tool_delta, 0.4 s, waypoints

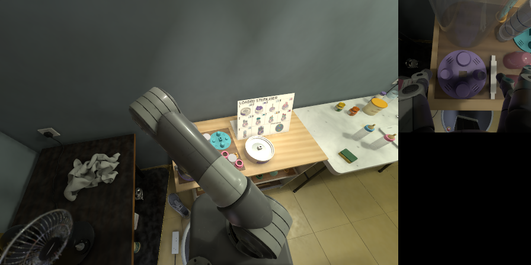R -57 943 415, -4 89 44, 97 -6 22, 150, tips 0 -88 176, 30 123 158, 0 86 178, -30 123 158. Camera 1035, 0 82 57, 100 0 0

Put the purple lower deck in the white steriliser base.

R483498533500500500501t500500500i500502499m500500500r500502499
